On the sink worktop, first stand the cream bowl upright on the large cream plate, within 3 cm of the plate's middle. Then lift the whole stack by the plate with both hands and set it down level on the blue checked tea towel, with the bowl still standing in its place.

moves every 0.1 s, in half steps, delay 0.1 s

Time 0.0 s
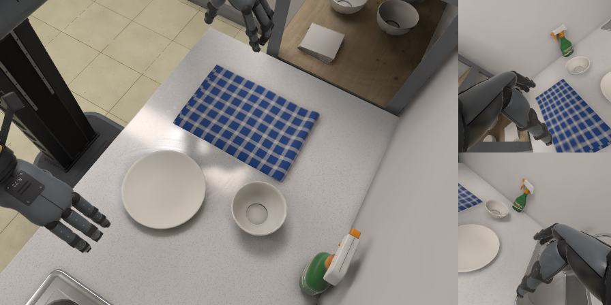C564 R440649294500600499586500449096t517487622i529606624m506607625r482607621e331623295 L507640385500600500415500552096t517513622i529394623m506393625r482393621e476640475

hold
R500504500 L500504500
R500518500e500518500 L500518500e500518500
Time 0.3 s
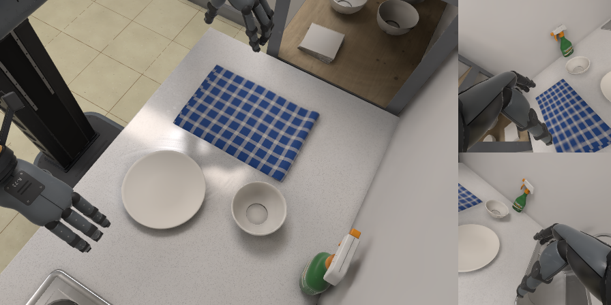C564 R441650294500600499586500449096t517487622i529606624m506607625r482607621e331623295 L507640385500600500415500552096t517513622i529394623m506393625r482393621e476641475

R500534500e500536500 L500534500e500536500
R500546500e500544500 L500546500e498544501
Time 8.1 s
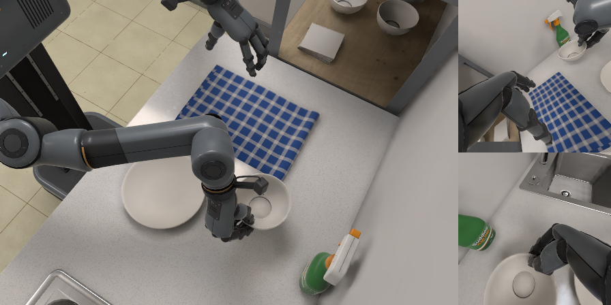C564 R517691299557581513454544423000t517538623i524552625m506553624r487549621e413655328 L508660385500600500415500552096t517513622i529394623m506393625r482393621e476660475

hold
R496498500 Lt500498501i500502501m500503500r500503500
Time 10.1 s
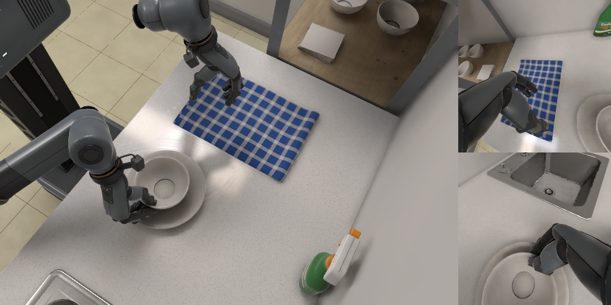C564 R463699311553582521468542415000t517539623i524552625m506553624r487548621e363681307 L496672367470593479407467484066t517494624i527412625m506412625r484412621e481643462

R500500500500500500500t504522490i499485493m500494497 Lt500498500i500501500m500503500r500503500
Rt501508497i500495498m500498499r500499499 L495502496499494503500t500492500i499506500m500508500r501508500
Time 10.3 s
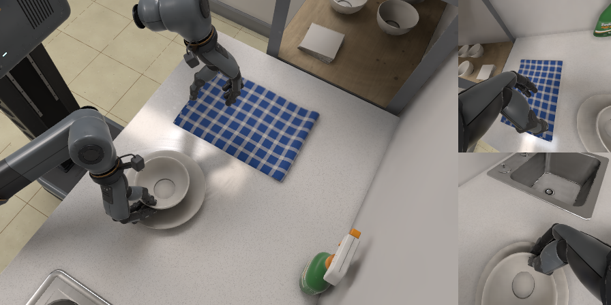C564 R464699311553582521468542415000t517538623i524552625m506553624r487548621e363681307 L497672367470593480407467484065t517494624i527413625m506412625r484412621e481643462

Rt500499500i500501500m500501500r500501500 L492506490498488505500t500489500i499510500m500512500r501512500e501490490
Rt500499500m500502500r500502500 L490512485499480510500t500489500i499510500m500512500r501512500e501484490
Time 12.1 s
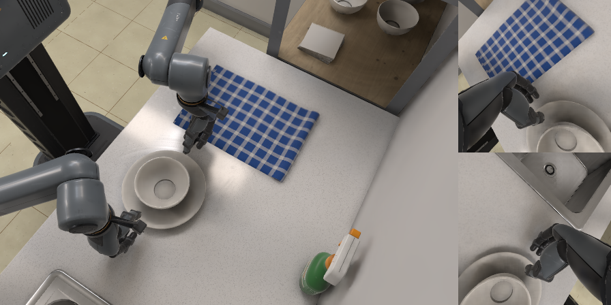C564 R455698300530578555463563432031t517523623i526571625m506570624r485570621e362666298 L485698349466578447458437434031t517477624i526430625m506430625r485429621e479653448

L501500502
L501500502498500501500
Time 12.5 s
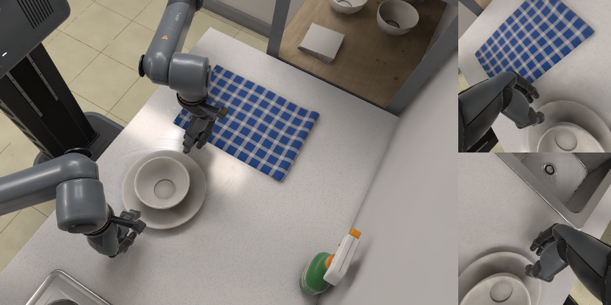C564 R455697300530578555463563432031t517523623i526571625m506570624r485570621e362666298 L485698350466578447458437435031t517477624i526430625m506430625r485429621e479653448

R507518512e500488496 L491518491
R509524516e503490496 L489526488
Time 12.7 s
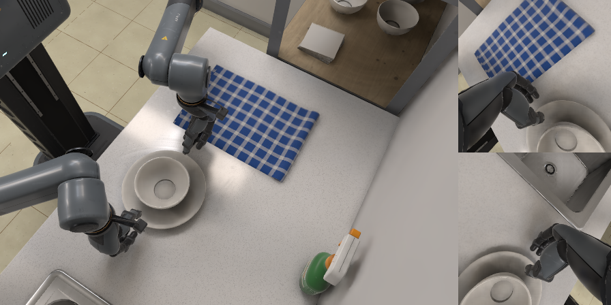C564 R456699301530578555463563432031t517523623i526571625m506570624r485570621e362665298 L484699349466578447458437435031t517477624i526430625m506430625r485429621e478654447

R509526516 L489528488
R506524515 L490526490
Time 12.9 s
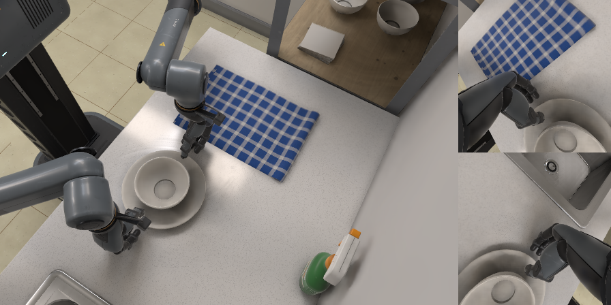C564 R457702303530578555463563432031t517523623i526571625m506570624r485570621e362665298 L483703347466578447458437435031t517477624i526430625m506430625r485429621e478655446

R504520511 L492522490
R502514508 L494516494
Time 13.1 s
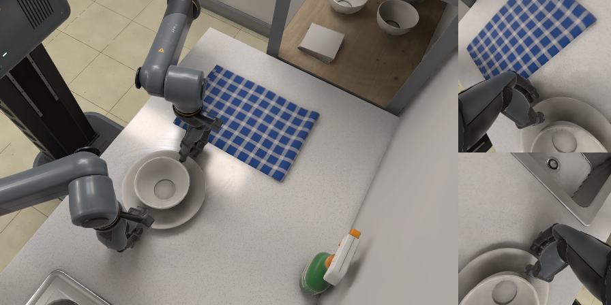C564 R458705304530578555463563432031t517523623i526571625m506570624r485570621e362666298 L482705346466578447458437435031t517477624i526430625m506430625r485429621e477656445

R502506503
Rm500502501 Lm500499500
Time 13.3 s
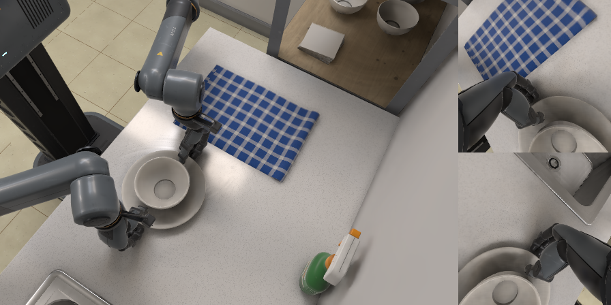C564 R458705304530578555463563432031t517523623i526571625m506569624r485570621e363666298 L482706346466578447458437435030t517477624i526430625m506431624r485429621e477656445

hold
Lm500498500
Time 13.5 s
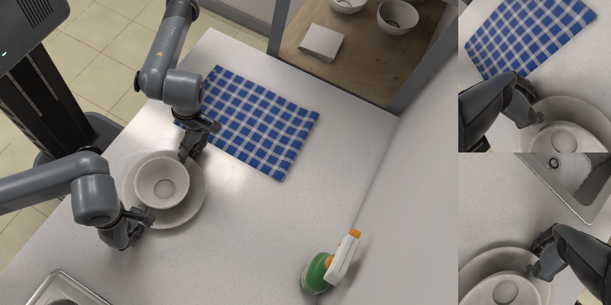C564 R458705304530578555462563432031t517523623i526571625m506569624r485570621e363666298 L482706346466578447458437434030t517477624i526430625m506431624r485429621e477656445

Rm500503501 L499504498
L499508498m500497501
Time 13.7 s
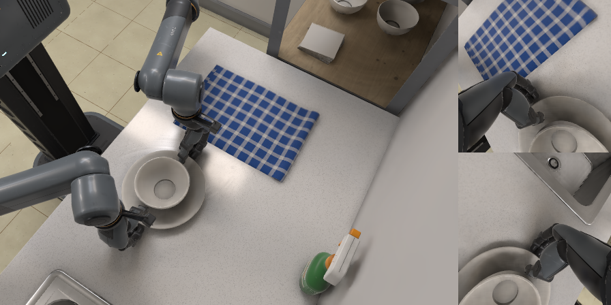C564 R458705304530578555462563432031t517523623i526571625m506569624r485570621e363666298 L482706346466578447458437434030t517477624i526430625m506431624r485429621e477656445

R500504500m500503501 L500512500
hold
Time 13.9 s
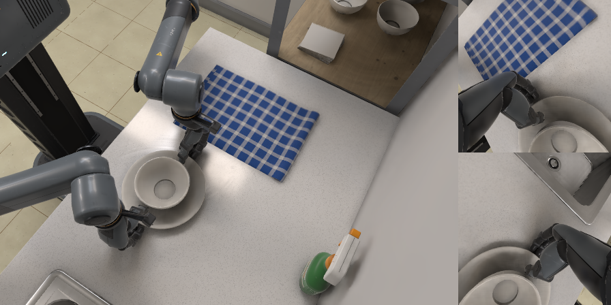C564 R458705305530578555463563432031t517523623i526571625m506570624r485570621e363666298 L482706346467578447458437434030t517477624i526430625m506432624r485429621e477657445

Rm500503501 Lm500495502
Lm500494502
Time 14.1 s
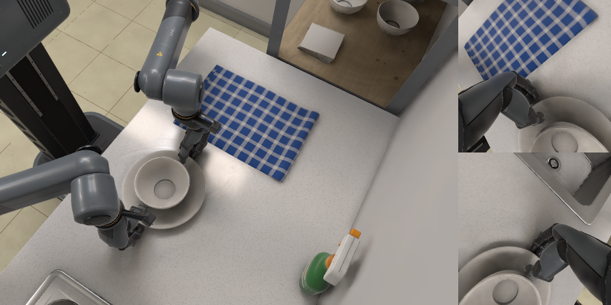C564 R458705305530578555463563432031t517523623i526571625m506570624r485570621e363666298 L482706346467578447458438434029t517477624i526430625m506433624r485429621e477657445

Li500499500m500493502
R501506502t500505500i500495500m500496500r500495500 L498508497t500494500i500505500m500502501r500505500
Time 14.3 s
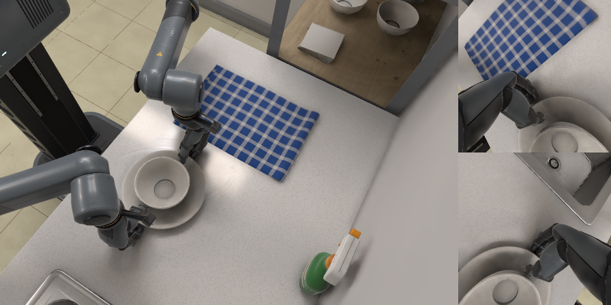C564 R458705305530578555463563432031t517523623i526571625m506570624r485570621e363666298 L482706346467578447458438434029t517477624i526430625m506433624r485429621e477657445

R502506503 L496506493m500503501
R504508507i500495500m500495500r500495500 L495506491t500494500r500505500
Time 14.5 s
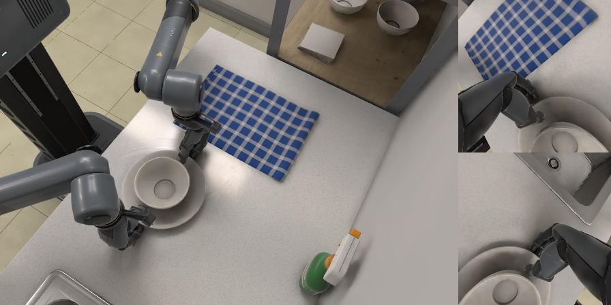C564 R458705305530578555462563432025t517526623i525567625m506567624r486567621e363666298 L481706346466578448458438434022t517473624i525434625m506435624r486433621e477657444

R506508506t500504500i500495500m500496500r500495500 L495506491t500495500i500505500m500504501r500505500
R504508507i500495500m500496500r500495500 L496508493t500495500i500505500m500504501r500505500
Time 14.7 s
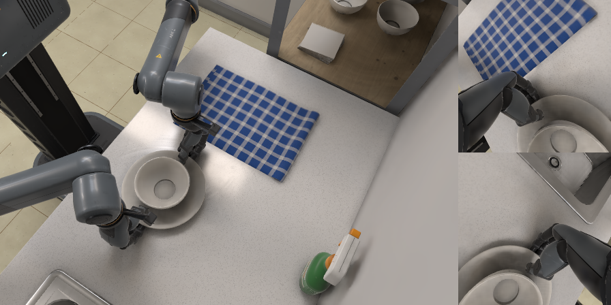C564 R458706306530578555462563432020t517528623i525565625m506563624r486564621e363667299 L481707345466578447458438434017t517470624i525436625m506438624r486435621e477657444

R503510505t500503500i500495500m500497501r500495500 L497508495t500495500i500505500m500504500r500505500
Rt500504500i500495500m500497501r500495500 L499508498t500495500i500505500m500505500r500505500
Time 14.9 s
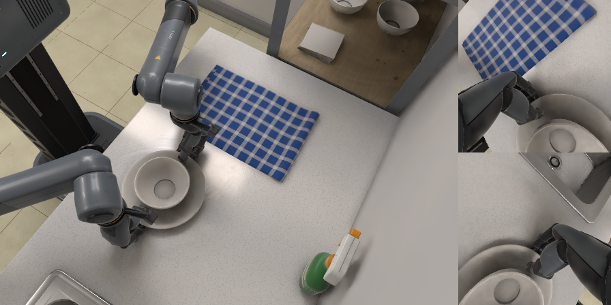C564 R458706306530578555462562432014t517530623i525561625m506560624r486561621e363667299 L481707345466578447458437434010t517467624i525439625m506442624r486438621e477657443

R500508500t500504500i500495500m500503501r500495500 L502508499t500495500i500505500m500504500r500505500
R500510500t500504500i500495500r500495500 L503508501t500494500i500505500m500498501r500505500
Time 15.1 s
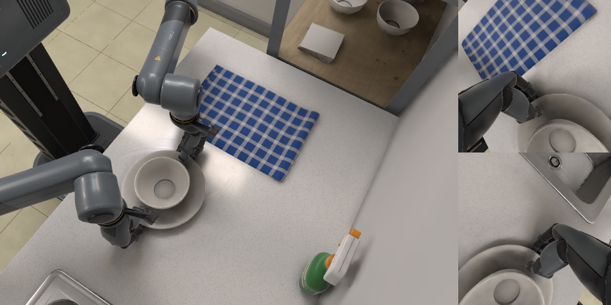C564 R458706306530578555463562432010t517532623i525558625m506558624r486558621e363667299 L481708345466578447458437434005t517465624i524442625m506445624r486442621e477657444

R499510498t500504500i499494500r500495500 L502506503t500499500i499505500r500506500
R498510497t500504500i499494500r500495500 L502506503t500497499m500499500r501506500
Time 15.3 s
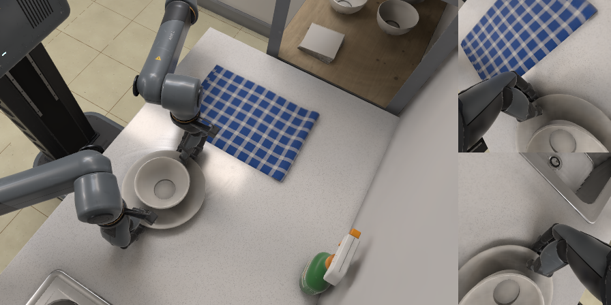C564 R458707306530578555463563431006t517534623i524556625m506557623r487555621e363667299 L481708345466578447458437435004t517465625i524445625m506445624r487445621e477657444

Rt500504500i500499499 Lt501485495i500506497m500503499r500505500
R499504498t500505498i500495498m500504502r500498499 L503504501t503473489i499511494m500506498r500504498
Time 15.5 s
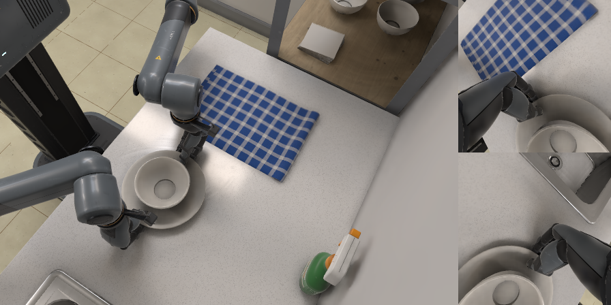C564 R458707305530578555463563432004t517535624i524554625m506555622r487553622e363667299 L481708345466578447458437435002t517465624i524446625m506446624r487447622e477658444

R500496500t502518493i499489495m500501500r500497498 L503496501t505465483i499515492m500507497r500506497
R499488498t504528487i499483493m500497499r500495498 L503488501m500508496
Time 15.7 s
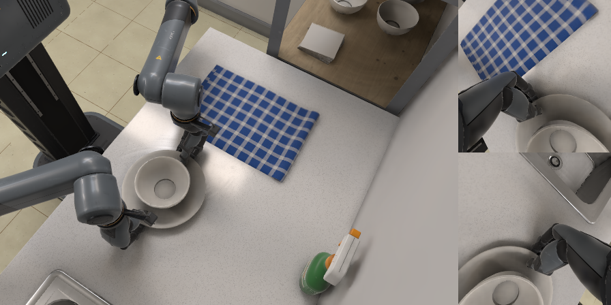C564 R458707306530578555463563432002t517536623i524554625m506556623r487553621e363667299 L481708345466578447458437435000t516463624i524446624m506446624r487447621e477658444

R499478498499500498500t504530486i498482492m500494498 L503476501499500498500
R499470498498500497500i498480491r500495498 L502468503t505468485
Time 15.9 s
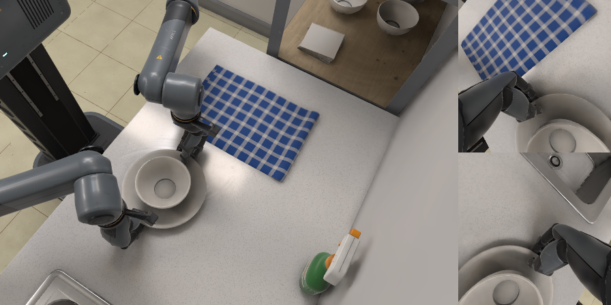C564 R458705306530578555463563432000t517539622i524554625m506555622r487553621e363667298 L481706345466577447458437435000t516462623i524446624m506446624r487447621e477657444

R496468497r500495498 L500468504t505469485
R496474497i498479490 L499474503501498497500
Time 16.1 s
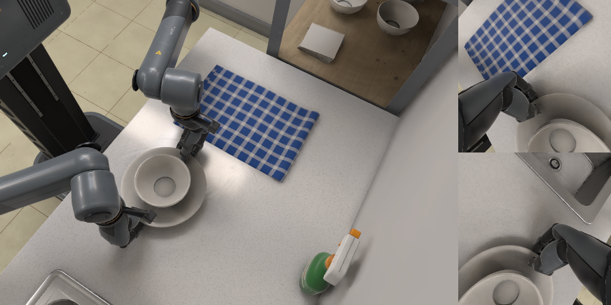C564 R458702306531578555464563431000t517539623i524554625m506555623r487553621e363666298 L481703345466577446457437435000t516462623i524446624m506446624r487448621e477656445

R498480497 L501482502
R499486498499500498500 L504488503499500498500
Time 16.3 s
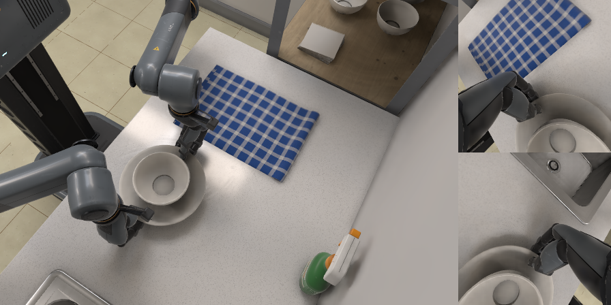C564 R458700306531577555464563432000t517538623i524553625m506555623r487553621e363665298 L481701345467578446457437435000t516462623i524446624m506446624r487448621e477655444

R499492498
hold
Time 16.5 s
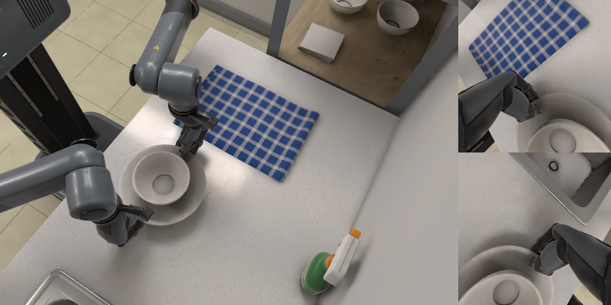C564 R458699306532577555464563431000t517538623i524553625m506555623r487552621e363665298 L481700345467577446457437436000t516462623i524446624m506446624r487448621e477655445

hold
hold
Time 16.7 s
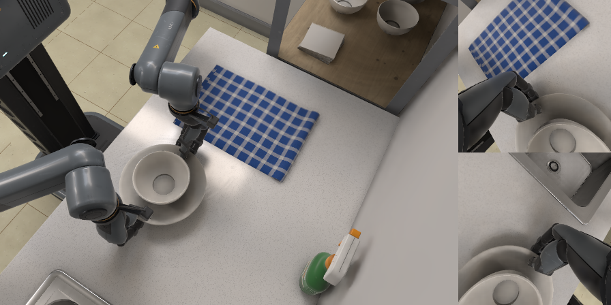C564 R458699306532577555464563431000t517538623i524553625m506555623r487552621e363665298 L481700345467577446457437436000t516462623i524446624m506446624r487448621e477655445

R508494507 L511494512
R520490519 L523490524
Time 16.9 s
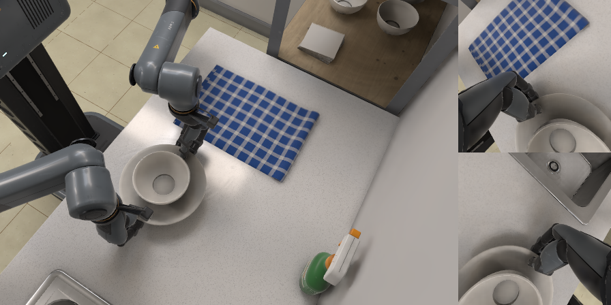C564 R459699306532577555464564432000t517538623i524553625m506555623r487552621e364665298 L482700346467577446457437436000t516462623i524446624m506446624r487448621e478655446

R534486536e537488505 L536486540e510486531
R546486550498500501500e548476503 L549486555e509484545
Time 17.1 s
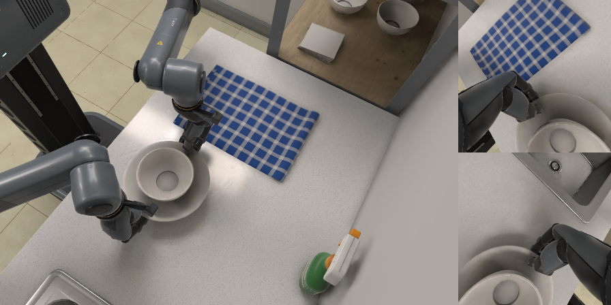C564 R463698310532577555464564432000t517538623i524553625m506555623r487552621e367664299 L485699349467577446457437436000t516462623i524446624m506446624r487448621e479654449

R556488560e561480512 L561488565e507488553
R563490568 L567494571e504490557
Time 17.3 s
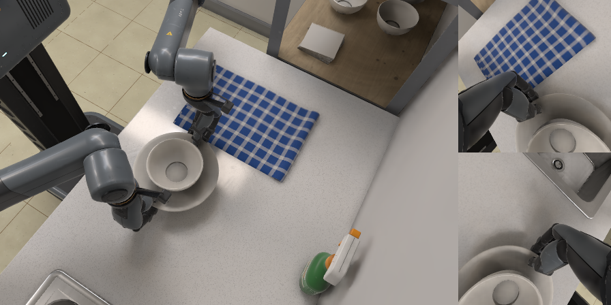C564 R469697316531577555464563431000t517538623i524553625m506555623r487552621e374662300 L492698356467577446457437436000t516462623i524446624m506446624r487448621e479652455

R566494569 L568494574
R568496570 L569496576
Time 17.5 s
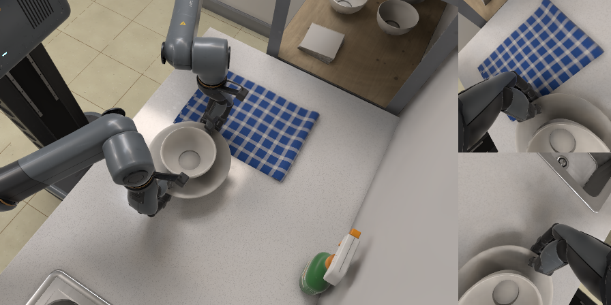C564 R477697324531577555464563431000t517538623i524553625m506555623r487552621e382662303 L499698364467577446457436436000t516462623i524446624m506446624r487448621e480651461

R567496571 L571496575
R567496571 L569498576
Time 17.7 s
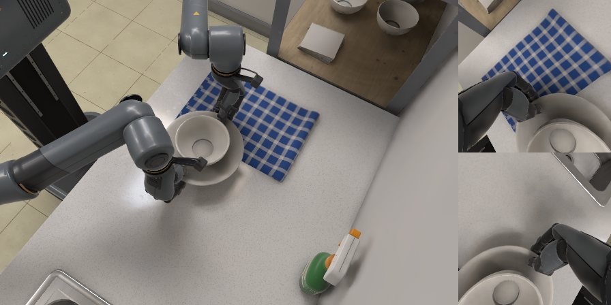C564 R484697332531577555464563432000t517538623i524553625m506555623r487552621e391662308 L507698371467577446457436436000t516462623i524446624m506446624r487448621e479651467

R566496569 L568498574502498499500
R566496569 L568498574
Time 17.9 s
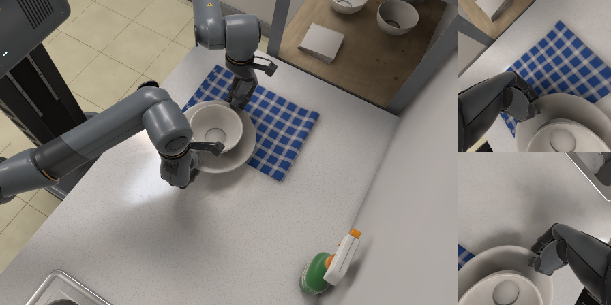C564 R492697340531577555464563432000t517538623i524553625m506555623r487552621e399661314 L514698379467577446457437436000t516462623i524446624m506446624r487448621e479650471

R565498567 L568498572
R562502562 L565502567e496488525
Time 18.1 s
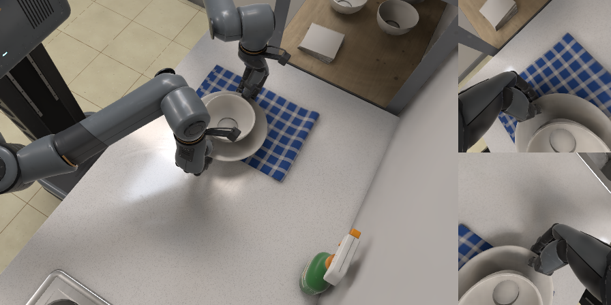C564 R499697347531577555464563432000t517538623i524553625m506555623r487552621e406659321 L522698387467577446457437436000t516462623i524446624m506446624r487448621e478649475

R549514551 L552514556e498490517
R535524538 L539524542
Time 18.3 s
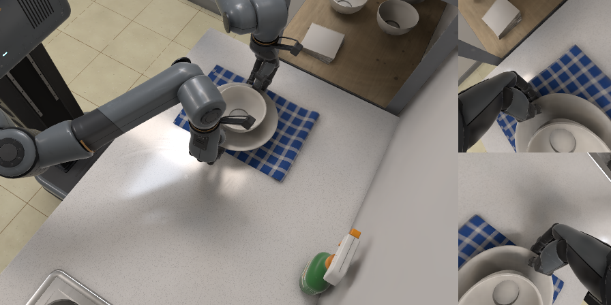C564 R505699354531577555464563432000t517538623i524553625m506555623r487552621e411658327 L528699393467577446457436436000t516462623i524446624m506446624r487448621e478648477

R521530521 L523532526
R509530509 L512532514
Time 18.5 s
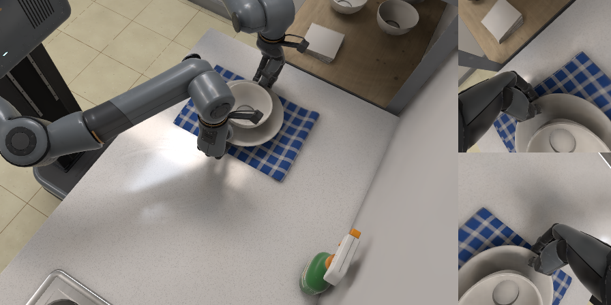C564 R508702357531577555464563432000t517538623i524553625m506555623r487552621e413658331 L531703396467577446457436436000t516462623i524446624m506446624r487448621e478649477

R501526502e502502503 L504526507
R498518497t505528487m500495497r500495498 L502518503t506469485m500509495
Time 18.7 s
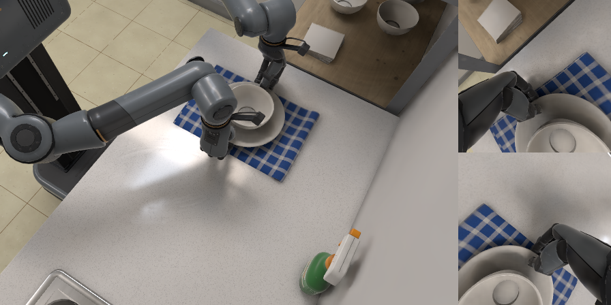C564 R509706357531577555464563432000t517538623i524553625m506555623r487552621e414659332 L531706397467577446457437436000t516462623i524446624m506446624r487448621e477650477

Lt505468484i499517492m500508496
R498502497t504530486i498480491m500495498
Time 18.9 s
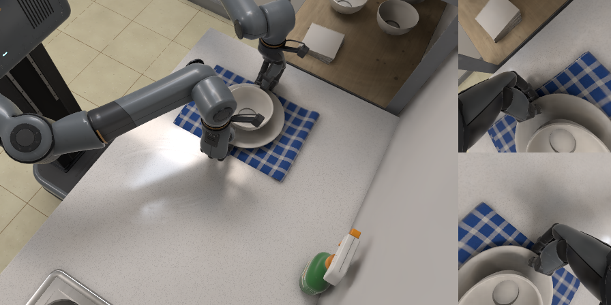C564 R509706357532577555464564432000t517538623i524553625m506555622r487552621e413659331 L531707397467577446457437436000t516462623i524446624m506446624r487448621e477651477

L501504502
hold
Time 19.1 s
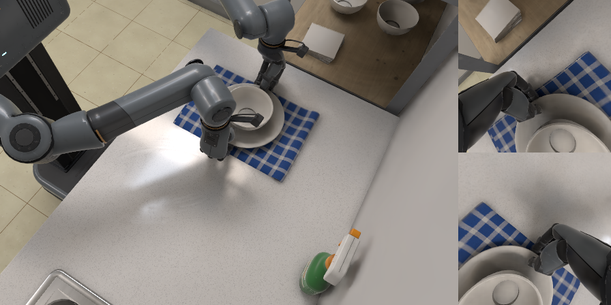C564 R509706357532577555464564432000t516538623i524553625m506555623r487552621e413659332 L531707397467577446457437436000t516462623i524446624m506446624r487448621e477651477

Rt504529487 Lt505469486i499516493r500505498
Rt503519492i499488494m500500499r500501499 L501502502t503479491i499508496m500502498r500499499
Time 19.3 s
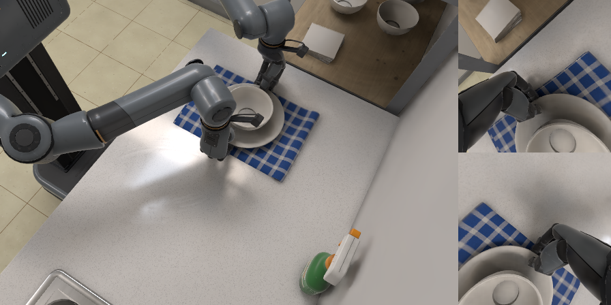C564 R509706357532577555464564432000t516538623i524553625m506554623r487552621e413659331 L531707397467577446457437436000t516462623i524446624m506446624r487448621e477651477

R497500495t501499499i501505499m500509501r499509500 L501500502t501500498i501494499m500492500r499491500
R496496493t500486501i501513501m500514502r499513500 L502496503t501513500i501488501m500483502r499486501
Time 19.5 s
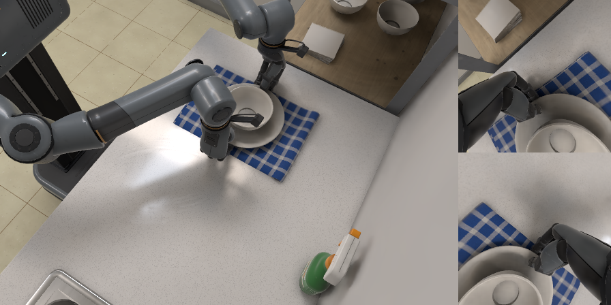C564 R509706357532577555464564432002t517538623i524555625m506557623r487555621e413659331 L531707396467577446457437436001t516462623i524444624m506445623r487445621e477651477

R496492489t500483501i502517500m500515502r499515500 L504492507t500516500i501486501m500485501r499484500
R496490489498500501500i501514500m500513502r499509500 L505490509t500515501i501487501m500485501r499491499
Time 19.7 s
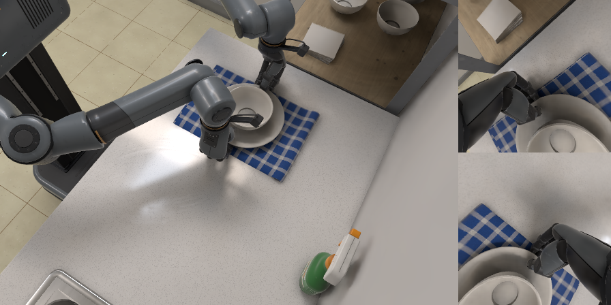C564 R508705356532577555464563431021t517528624i525564625m506566624r486565621e413659331 L532706397468578446457437435020t517472623i525436625m506435624r486434622e477650478

R494488490t500495500i501507499m500509501r499506500 L506490510t500506500i501493500m500490500r500495499
R493486488i500502500 L507488512m500493500
